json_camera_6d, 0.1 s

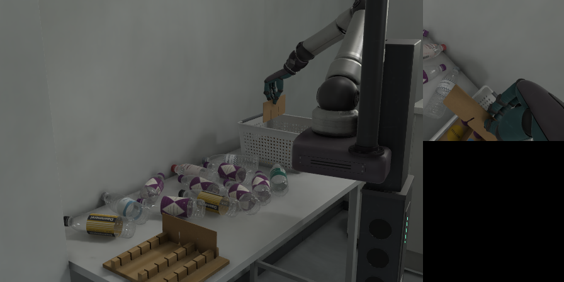R 245 -161 2001, -3 95 30, -91 -16 39, 0, tips 16 39 124, 21 52 126, 4 51 125, -12 48 122, -28 49 110. Base. Camera 1453, -2 -96 -29
{"arm": {"position": [0.245, -0.161, 2.001], "rotation": [-0.419, 0.263, -0.869, -0.908, -0.155, 0.390], "gripper": 0.000, "thumb": [0.016, 0.039, 0.124], "index": [0.021, 0.052, 0.126], "middle": [0.004, 0.051, 0.125], "ring": [-0.012, 0.048, 0.122], "little": [-0.028, 0.049, 0.110]}, "base": [0.000, 0.000, 0.000]}

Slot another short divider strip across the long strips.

{"arm": {"position": [0.276, -0.145, 2.043], "rotation": [-0.488, 0.264, -0.832, -0.872, -0.179, 0.455], "gripper": 0.000, "thumb": [0.016, 0.050, 0.120], "index": [0.021, 0.045, 0.123], "middle": [0.004, 0.049, 0.124], "ring": [-0.013, 0.047, 0.122], "little": [-0.028, 0.050, 0.110]}, "base": [0.000, 0.000, 0.000]}
